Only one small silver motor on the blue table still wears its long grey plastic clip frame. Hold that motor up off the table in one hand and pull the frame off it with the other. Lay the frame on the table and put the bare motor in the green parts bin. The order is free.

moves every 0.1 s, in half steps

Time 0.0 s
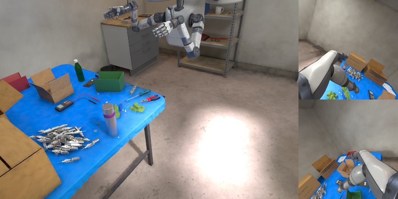C534 R417584677455540420411484543096t515488623i521606624m504606625r487607622l472604602e460624746 L502595586407533486493521597096t515512623i521394624m504394625r487393622l472396602e573646612

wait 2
Ri501500500r500489501l500498501
Ri502500500m501500500r500458494l502476507
Rm502500500r502436467l506446496
Rm502500500r503448447l507439468
Ri501500500r502476456l504462454
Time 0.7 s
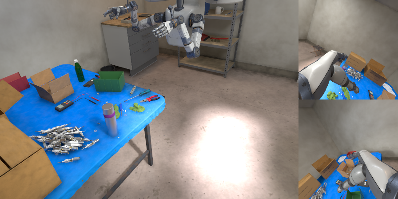C534 R417584677455540420411484543096t515488623i523606624m506606625r489543592l477551598e460624746 L502595586407533486493521597096t515512623i521394624m504394625r487393622l472396602e573646612

Rl502488463
Rl500500483
Rr500501495l501500494
Rr500501496 Lm500502500
Li498500500m500519499r500511501l500502501
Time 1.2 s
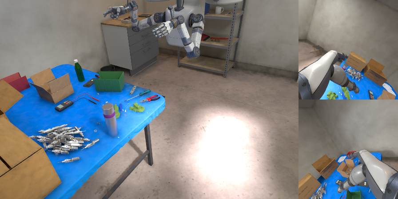C534 R417584677455540420411484543096t515488623i524605624m506606625r490540567l479539560e460624746 L502595586407533486493521597096t515512623i521394624m504394625r487393622l472396602e573646612

Li496500500m500544485r500542494l502524507
Li495500500m501555462r502564467l506554496
Lm502542456r503552448l507561468
Li498500500m502518468r502525456l504538454
Ll502512463
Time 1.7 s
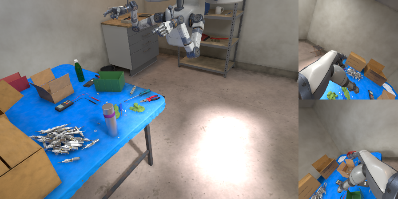C534 R417584677455540420411484543096t515488623i524605624m506606625r490540567l479539560e460624746 L502595586407533486493521597071t515512623i516396624m506456582r490461575l478461577e573646612

Lm501501494r500500495l500500483
Rt500501500i500499500m500499500 Lt500499500i500501500m500501496r500499495l501500494
R491512501500502497500t500512501i500485501m500488500 L498504497497502500500t500489501i500511501
R477532502500506490500i500485501 L495510489489504498500t500486501i500512501m500500498
R464552501500510486500t500514501i500487500m500488500 L493518483483506497500t500485501i500515501
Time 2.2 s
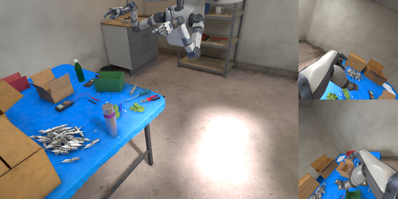C534 R415587678454541421411487544083t515497624i524593626m506597625r490540567l479539560e461625746 L501596585407533486494525597057t515503624i516404625m506457575r490460567l479461560e575647612

R455568502500512483500t500511500i500489500m500488500 L491524480480508497500t500487500i500514500
R453580499502512479500t500512500i500488500m500488500 L493528476476508497500t500487500i500513500
R455588495503512476500t500513500i500488500m500488500e508512501 L493530473473508497500t500487500i500512500
R462594485505512477500t500512500i500489500m500488500 L495532476473508497500t500488500i500512500
R471594479508510477500t500510500i500495500m500489500 L501534480473508497500t500490500i500512500
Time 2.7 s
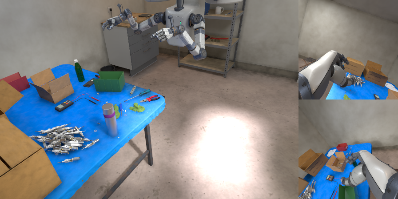C534 R403610677455552427416503554048t515515625i524576625m506579625r490540567l479539560e463630746 L499603579407533486503546589028t515483624i516424625m506457574r490460567l479461559e588652614

R480594472508506477500t500502500i500496500m500495500 L504536482472508498500t500491500i500512500
R489594464511504477500t500502500m500497500 L507536483472506498500t500491500i500507500
R499592457512502479500t500503499i500497499m500497499r500500499 L511534485473506500500t500491500i500505500
R505588452513500481500t501516497i499492499m500491498r500500497l500500498e485500472 L515536487471506501500t500495499i500507499
R515586445513496481500t500506499i500497499m500497499r500500499l500500499 L519538489471504501500t502478492i504525491m500500498r500500497l500499498
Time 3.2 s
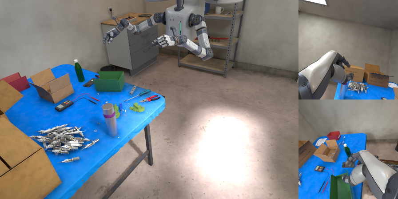C534 R401636667465567435420514558031t515524624i523570625m506570625r490540566l479539559e461631740 L502613574406530484509567573009t515471624i516437625m506457574r490460567l479461559e602654618

R523580439514494482500t500498501i500502501m500502501l500500501 L521536492471504501500t501491498i501509498m500500499r500500499l500500499
R531576436517492486500r500500501 L524534495471502501500t502479492i503518492m500500497r500499498l500500498
R537570432518492487500 L528534498471502501500t499509503i497490503m500500501r500500501l500500501
R544562430518490487500 L533534501472502502500t499509503i497488503
R550554425517486490500i500501500 L536534502472502502500i494488503
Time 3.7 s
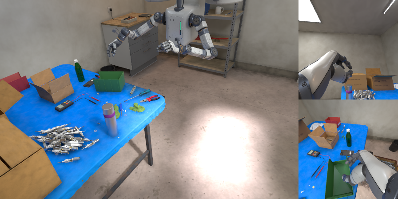C534 R410657649480581445418517555035t515522625i523572626m506572625r490540566l479539560e459638723 L509622573405524478510585552000t516465623i519443624m506457573r490460565l478461559e611656625

R554546425517486493500 L540532504472500502500
R559542424518484494500 L542530507471500504500i498499500
R563532426519482496500 L543526509472500505500
R568524423518482497500e514502426 L546526509472498505500i499500500
R571516423517482500500 L548524513472498505500
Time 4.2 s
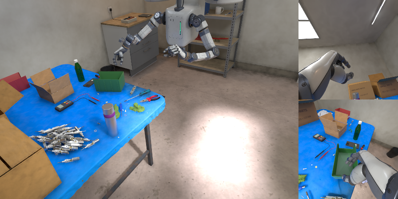C534 R427667629491590457411512544036t515522625i523572626m506572625r490540566l479539560e463642703 L521630574405514472506596528007t515469624i515438625m507456574r490460566l478461559e617658635

R574510425518480504500 L552524515472498505500
R574502431516480506500 L550520516473498504500
R567496438515482507500 L548516515476498505500
R556494448512484506500 L539514514479498505500
R544494462508488504500 L530510511483500504500
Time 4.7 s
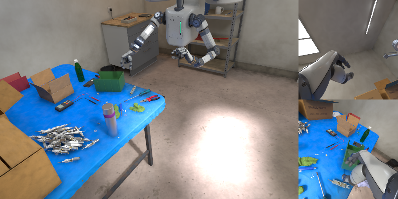C534 R446668612493595470404502529036t515522625i523572626m506572625r490540566l479539560e470641684 L534635578405503468501600504007t515469624i515438625m507456574r490460566l478461559e621659643

R527496476504492502500 L517506507490500503500
R512498489
L500500500
R498502501500500500500
hold
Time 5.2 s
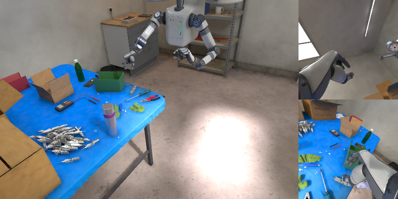C534 R449667608492596472403500525036t515522625i523572626m506572625r490540566l479539560e471640681 L536635579405500468500600500007t515469624i515438625m507456574r490460566l478461559e621659643

R500504500 L500504500e495508503
R500514500e496510501 L500514500e495518503
R500528500e496524501 L500528500e498530501
R498542501e498538501 L500540500e500540500
R500550500e501544502 L500550500e498544501
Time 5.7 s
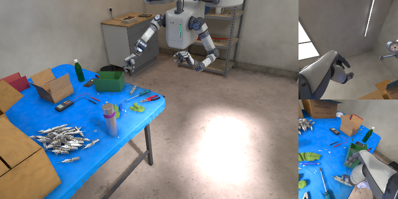C534 R449675609493596472403500526036t515522625i523572626m506572625r490540566l479539560e471645681 L536642579405500468500600500007t515469624i515438625m507456574r490460566l478461559e621665644

R500550500e501544502 L500550500e498542501
R500544500e500540500 L500544500e500540500
R500540500e500540500 L500540500e500540500
R500538500e502540499 L500540500e500540500
R500538500e502540499 L500540500e500540500
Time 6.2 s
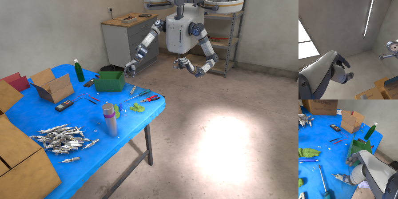C534 R449687609492596472403500526036t515522625i523572626m506572625r490540566l479539560e471657681 L536654579405500468500600500007t515469624i515438625m507456574r490460566l478461559e620676644

R500538500e499538498 L500538500e500540500
R500540500e499540498 L500538500e500540500
R500540500e500540500 L500540500e500540500
R500540500e502540499 L500540500e500540500
R500536500e499538498 L500536500e502540499
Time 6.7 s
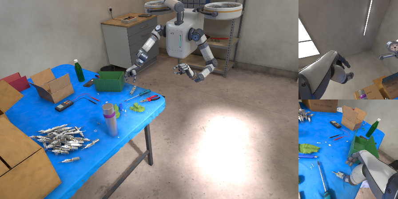C534 R449697609493596472403500526036t515522625i523572626m506572625r490540566l479539560e471668681 L536665579405500468500600500007t515469624i515438625m507456574r490460566l478461559e620687644

R500526500e498534497 L500526500e503536498
R500510500e498516497 Le503520498
hold
L500500500
hold
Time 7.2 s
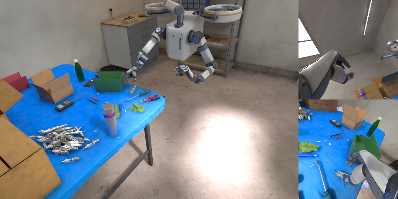C534 R449700608493596472403500525036t515522625i523572626m506572625r490540566l479539560e471672681 L536667579405500468500600500007t515469624i515438625m507456574r490460566l478461559e621692644

hold
R501514504504500499500
R501528509510500497500
R501540512514500495500
R500546514515500497500
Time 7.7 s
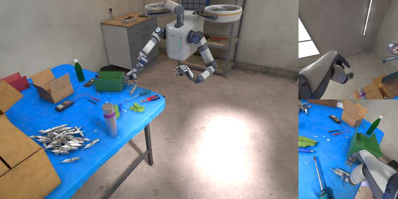C534 R449706611495598479403500526036t515522625i523572626m506572625r490540566l479539560e471673681 L536668579405500468500600500007t515469624i515438625m507456574r490460566l478461559e621692644

R502552516515500497500
R502552513515500497500
R500542507510500497500
R498534501
R499524498502502499500
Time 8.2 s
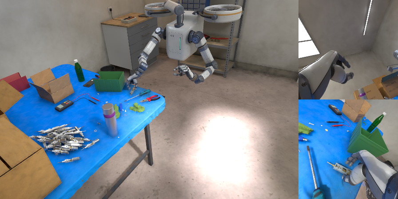C534 R450718613497599488403500526036t515522625i523572626m506572625r490540566l479539560e474676681 L536668579405500468500600500007t515469624i515438625m507456574r490460566l478461559e621692644

R500516497
R500508497500500500500
hold
hold
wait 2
R500504500
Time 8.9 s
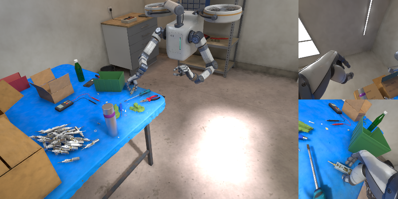C534 R450719613497599489403500526036t515522625i523572626m506572625r490540566l479539560e475676680 L536668579405500468500600500007t515469624i515438625m507456574r490460566l478461559e621692644

R500506500
R500508500
R500510500
R500510500
R500500500
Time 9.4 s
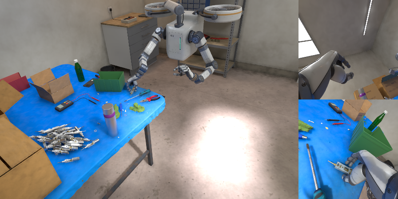C534 R449721613496599488403500526035t515522625i523572626m506571625r490540566l479539560e475676680 L536667579405500468500600500007t515469624i515438625m507456574r490460566l478461559e621692644

hold
Rm501501500
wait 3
Rt500506500i500494500m499495500
hold
Ri500494500
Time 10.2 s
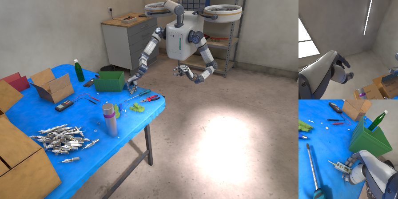C534 R449721613497599489403500526028t515526625i523568626m506569625r490540566l479539560e475676680 L536668579405500468500600500007t515469624i515438625m507456574r490460566l478461559e621692644

Rt500505500i500494500m500495500
Rt500505500i500494500
Ri500494500m500495500
Rt500500499i500498500m500498500
Rt501517495i499491497m500493497r500500499l500500499
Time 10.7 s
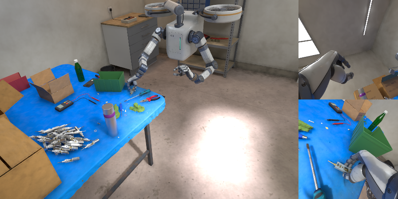C534 R449721613497599489403500526019t515529625i524562626m506564626r490540566l479539560e475676680 L536668579405500468500600500007t515469624i515438625m507456574r490460566l478461559e621692644

Rt504534485i497484493m499486493r500500497l501500497
Rt506544477i496478490m499480490
Rr500500497l501501497
Ri498475489r500500497l501500497
hold
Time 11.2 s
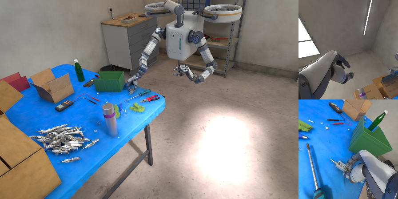C534 R449721613497599488403500526014t516533624i519563625m506561624r490540562l479540556e475676680 L536668579405500468500600500007t515469624i515438625m507456574r490460566l478461559e621692644

Rt505541478r500500497l500500498
hold
Rt504541478r500497504l500500498
Rr500500509
Rr499500510
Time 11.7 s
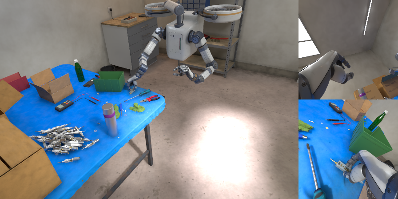C534 R449721613497599488403500526014t516533624i519562625m506561624r490538566l479539553e475676680 L536668579405500468500600500007t515469624i515438625m507456574r490460566l478461559e621692644

Rr498501510
Rr498503510
Rr499503510
Rr500505510
Rr500506510
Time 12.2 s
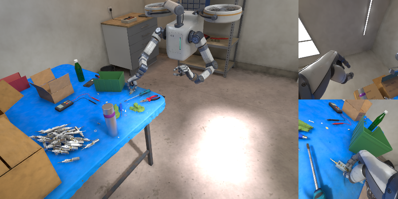C534 R449721613497599488403500526014t516533624i519562625m506561624r489543582l479539553e475676680 L536668579405500468500600500007t515469624i515438625m507456574r490460566l478461559e621692644

Rr500507510
Rr500508510
hold
hold
Rr501492501
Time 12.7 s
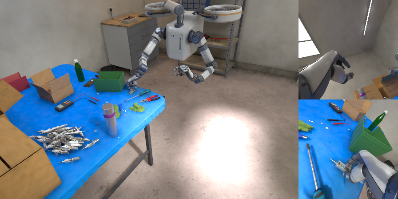C534 R449721613497599488403500526014t516533624i519562625m506561624r489551593l479539553e475676680 L536668579405500468500600500007t515469624i515438625m507456574r490460566l478461559e621692644

Rr501492501
Rr501492501
Rr501494501
Rr500496503
Rr500498504
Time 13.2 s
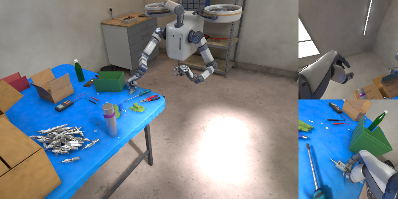C534 R449721613497599488403500526014t516533624i519562625m506561624r490540597l479539553e475676680 L536668579405500468500600500007t515469624i515438625m507456574r490460566l478461559e621692644

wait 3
Rr500498504
hold
Rr500499504
Rr500501505
Rr500502505
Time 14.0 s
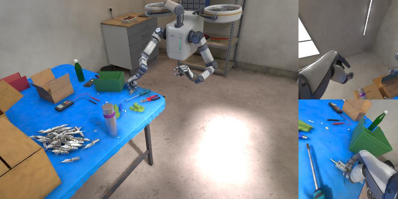C534 R449721613497599488403500526014t516533624i519562625m506561624r489539605l479539553e475676680 L536668579405500468500600500007t515469624i515438625m507456574r490460566l478461559e621692644

Rr500502505
hold
hold
hold
R500486500 L483508504497500500500
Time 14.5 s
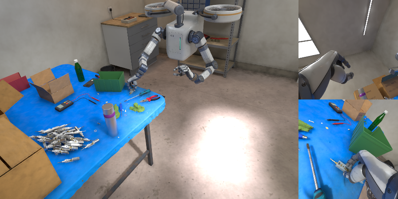C534 R449720613497599489403500526014t516533624i519562625m506561624r489541610l479539553e475676680 L536668579405500468500600499007t515469624i515438625m507456574r490460566l478461559e621692644

R501468502 L468518510495500496500
R504452499498496501500 L453528514494500495500
R510444497497488500500 L444534518491500494500
R518446494496478498500 L438536520490500493500
R525454494494470499500 L435538522490500493500
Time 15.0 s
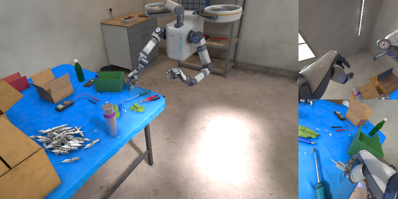C534 R453707612499599486401501514014t516533624i519562625m506561624r489541610l479539553e472674682 L522676583405502468505600492007t515469624i515438625m507456574r490460566l478461559e613695643

R531460492493466500500 L433536523490500493500
R531464492493466500500 L431530527491500494500
R531466492493466497500 L432522531494500495500
R531464492493466497500e482490515 L432516536
R531464492494466499500 L433508537499500498500
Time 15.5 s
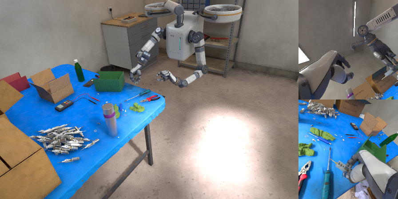C534 R461697610505598480402502482014t516533624i519562625m506561624r489541610l479539553e468673686 L503683592406504467509599486007t515469624i515438625m507456574r490460566l478461559e601699644

R530464491493466500500 L438502537
R529464492492466499500 L445502529
R530464491493466497500 L451502520
R527468493493470497500 L461500508
R524470493494472499500 L470500499
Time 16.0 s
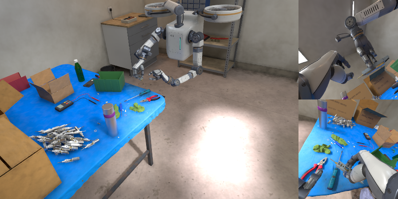C534 R470688607513596476412501453014t516533624i519562625m506561624r489541610l479539553e465671689 L490684597406504467510599486007t515469624i515438625m507456574r490460566l478461559e590700646

R521478495494478499500 L479500495
R517482496496484498500 L487502495
L492500496
R502496499500496500500
L500500500
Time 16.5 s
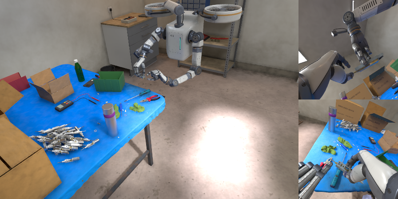C534 R473685607516596476417500444014t516533624i519562625m506561624r489541610l479539553e464670689 L487684596406504467510599486007t515469624i515438625m507456574r490460566l478461559e587700645

hold
hold
L496502498t501490497i502509497m500500499r500500499
L491502494t500498500i500502500m500500501r500499500
L486502490t501487496i502512496m500500499r500499499l501500499
L485504489t503476490i504522490m500500497r500500497l500500498
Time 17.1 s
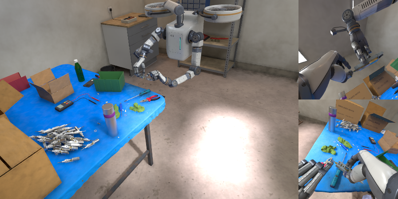C534 R472685607517596476417500444014t516533624i519562625m506561624r489541610l479539553e464670690 L485684595406504467510599486000t516460622i517447623m507456573r490459565l479460559e585699644

L485506489t499503501i499496501m499500500r500500501l500500501
L486504490t499503502i499496502m500500498r500500498l500500499
L487502492t499509502i498491503m500500502r500500502l500500501
L491502494t500506501l501500501
L495502496l500500501
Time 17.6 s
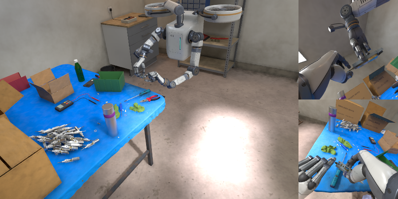C534 R472685607517596476417500444014t516533624i519562625m506561624r489541610l479539553e464670690 L481685593406504467510599486003t515466624i516440625m506456574r490460566l479461559e581698642

Ll500500501
hold
hold
Lt500496500i501504500
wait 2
Lt500497500i500504500
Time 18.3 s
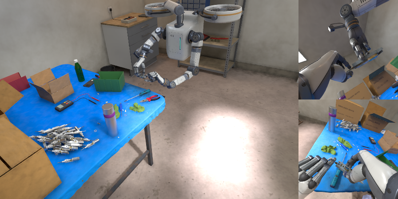C534 R472685607517596476417500444014t516533624i519562625m506561624r489541610l479539553e464670690 L481685593406504467510599486000t515464624i516443625m506456574r490460566l478461560e581698641

Lt500497500i500504500
Li500505500
Lt500497501i501505500
Lt500498500i501503499
Lt500494498i501507497m500500498r500500498l501500498
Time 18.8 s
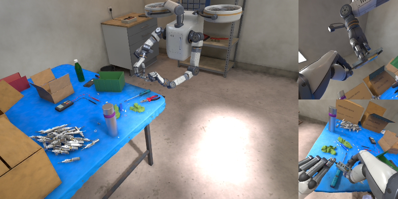C534 R472685607517596476417500444014t516533624i519562625m506561624r490541609l479539553e464670690 L481685593406504467510599486000t515462625i517447626m506456574r490460566l478461560e581698641

Lt501489495i502509495m500500497r500500497
Rr500501502 Li501507496m500500497l501500497
Rr499502503 Lm500500497r500500497
Rr499503503 Lt501491497i501509496m500500497r500500497l501500498
Ri501480492r499504503 Lt501493497m500500497l501500498
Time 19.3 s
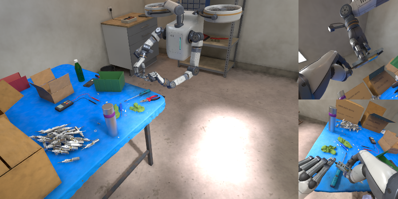C534 R473685607517596476417500444014t516532624i519562625m506561624r489541611l479539553e464670689 L481685593406504467510599486000t515460623i516446625m506456569r490460562l479461556e581698641

Rr499505503 Lm500500497r500500497l500500498
Ri500480492r500505503 Lt501488495i502515494m500500497l500500498
Lt502487495i503516493m500500497r500499497l500500498
Lm500500497l500499498
Rr500496497 Lt502486495r500499498l500499498
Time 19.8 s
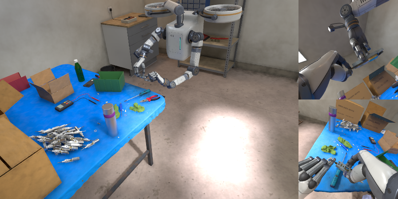C534 R473685607517596476417500444014t516533624i519563626m506562625r489544612l479539553e464670689 L481685593406504467510599486000t516460623i517447625m507456565r490459558l479460553e581698641

Rr501494496 Li503515494m500499498
Rr501493495 Lr499499499l500499499
Rr502496497
Rr500501502
Rr498503504 Li500516493r500499499
